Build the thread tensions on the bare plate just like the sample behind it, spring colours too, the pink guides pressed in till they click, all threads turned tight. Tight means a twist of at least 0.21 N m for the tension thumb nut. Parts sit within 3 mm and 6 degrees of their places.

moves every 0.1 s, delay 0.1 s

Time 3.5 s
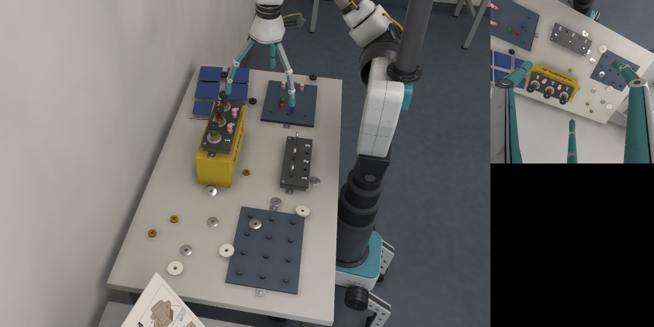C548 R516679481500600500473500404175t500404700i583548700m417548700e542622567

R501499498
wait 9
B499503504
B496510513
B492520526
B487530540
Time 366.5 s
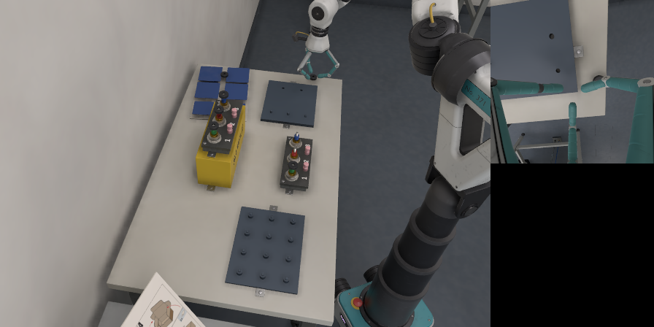C548 R570759599500600499564500577036t500476668i521512667m479513668e627624561

R509519538501482500500
R505515521501489500500
hold
hold
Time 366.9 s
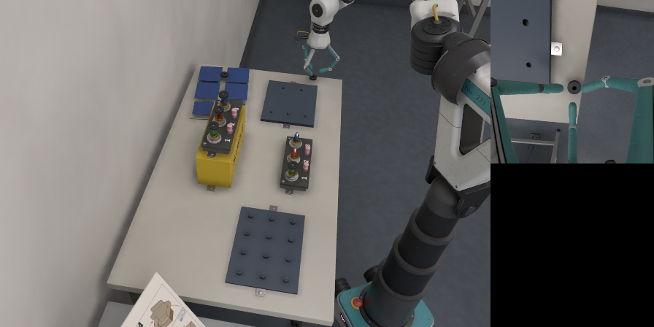C548 R572763607500600499554501584036t500476668i521512667m479513668e626632563

hold
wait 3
R499499498
R498499497
hold
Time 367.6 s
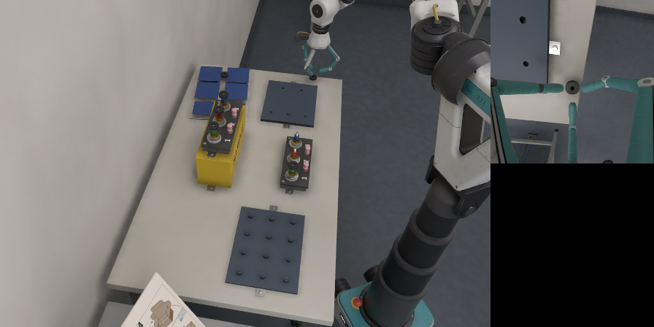C548 R572764607500600500554500584036t500476668i521512667m479513668e626632563

hold
hold
hold
R500505499
R500512499
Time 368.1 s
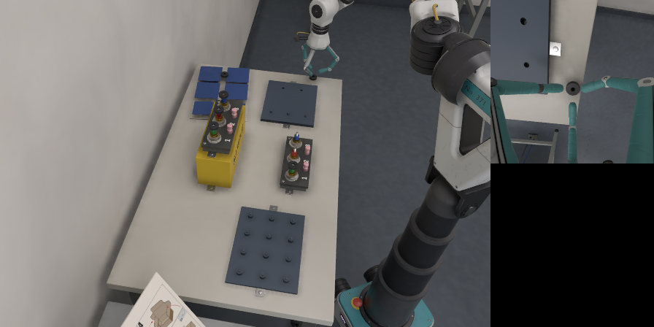C548 R572764607500600500554500584036t500476668i521512667m479513668e626632563

R500517499
R500518499
R501515499
R500511499
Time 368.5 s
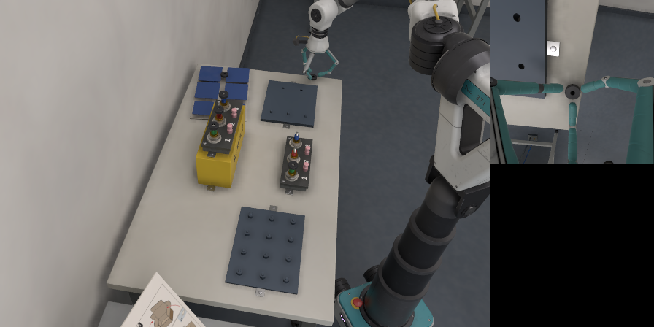C548 R572770607500600500554500584036t500476668i521512667m479513668e624636563

R500506498
hold
hold
hold
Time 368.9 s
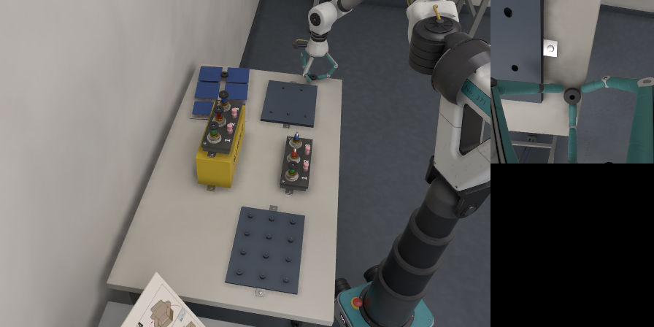C548 R572772607500600500554500584036t500476668i521512667m479513668e623637563

Rt500503500i498498500m502498500
Rt500505500i496497500m504497500
Rt500505500i496497500m504497500
Rt500505500i496498500m505497500
Rt500502500i499500500m501499500
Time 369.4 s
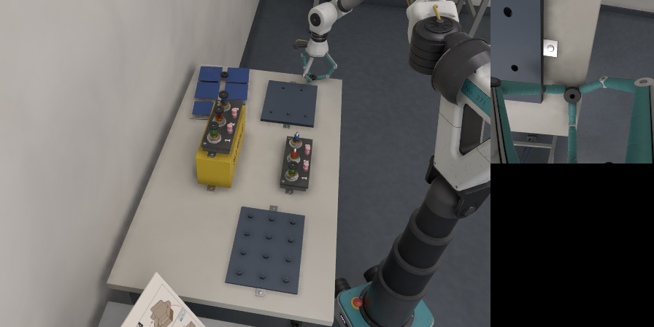C548 R572772607500600500554500584026t500481668i517510668m483510668e623637563

Rt500502498i497499498m503498498
Rt500505497i494497497m506496496
Rt500506496i492495496m508495495
R500497498
